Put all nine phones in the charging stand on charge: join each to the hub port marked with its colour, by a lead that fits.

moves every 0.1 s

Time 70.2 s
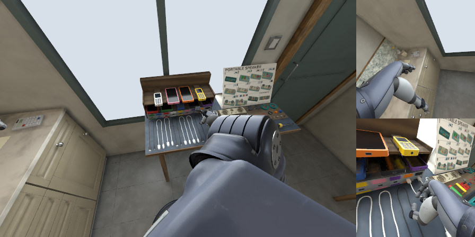C549 R543662379467591524551496586008t518530606i518563608m506543574r490541565l479539559e583616275 L382558299500600500580500439096t515512623i521394624m504394625r487393622l472396602e389556219 E447550

R490496482500463501500e554447510
R489497482500463501500e550439524
R489498483500464501500
R491499487500472501500
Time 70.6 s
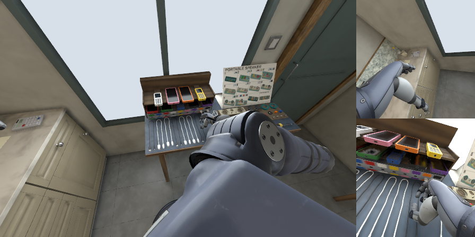C549 R538661370459591503499496600008t518530606i518563608m506543574r490541565l479539559e604591284 L382558299500600500580500439096t515512623i521394624m504394625r487393622l472396602e389556219 E447550

R493499492500481501500
R495499493499485501500
R495499493499486500500e503477521
R496500494500486500500e500492509
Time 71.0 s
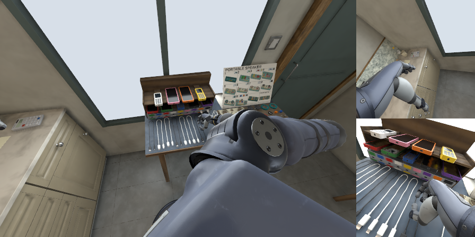C549 R535661366459591493476497597008t518530606i518563608m506543574r490541565l479539559e608576296 L382558299500600500580500439096t515512623i521394624m504394625r487393622l472396602e389556219 E447550

R496499494500486500500e499498505
R496499493500486500500e499498505
R496499494500486500500e499502502
R495500494500485500500e497513494
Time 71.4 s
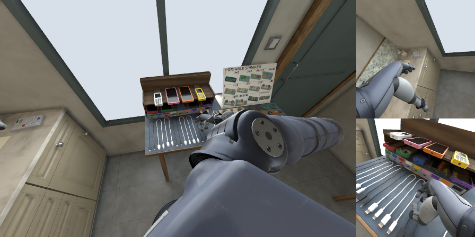C549 R534660363462591484456497590008t518530606i518563608m506543574r490541565l479539559e607576297 L382558299500600500580500439096t515512623i521394624m504394625r487393622l472396602e389556219 E447550

R494499493500485501500e495522488
R494499490500480501500e491531485
R493500486500471500500e485538490
R492501484500465500500e484528506
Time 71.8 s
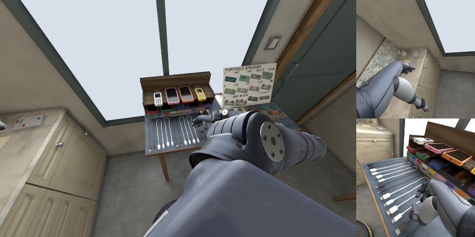C549 R531660358469591472427496568008t518530606i518563608m506543574r490541565l479539559e603589293 L382558299500600500580500439096t515512623i521394624m504394625r487393622l472396602e389556219 E447550

R492503484500463500500
R492505484500463500500
R493506485500464500500
R495507486499466500500
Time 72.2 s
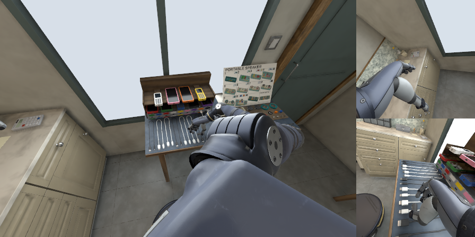C550 R529662351486591461403496525008t518530606i518563608m506543574r490541565l479539559e597593303 L382558299500600500580500439096t515512623i521394624m504394625r487393622l472396602e389556219 E447550

R496506487499471499500
R496506490500477499500
R498506493500483500500
R499505496500490500500
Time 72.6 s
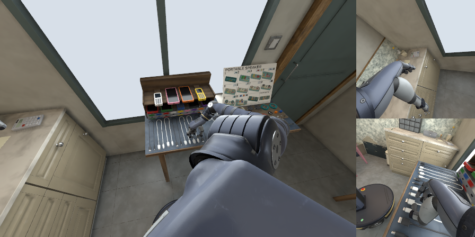C549 R528665346502591458401496487008t518530606i518563608m506543574r490541565l479539559e591593313 L382558299500600500580500439096t515512623i521394624m504394625r487393622l472396602e389556219 E447550

R499505498500495500500
R500504498
R500503499
hold
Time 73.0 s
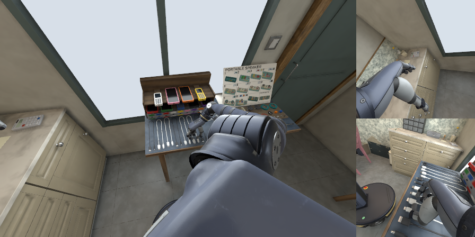C549 R528667346503590458401496484008t518530606i518563608m506543574r490541565l479539559e590594314 L382558299500600500580500439096t515512623i521394624m504394625r487393622l472396602e389556219 E447550

hold
hold
R498504496
R496509492e499501499
R497509494e499501500
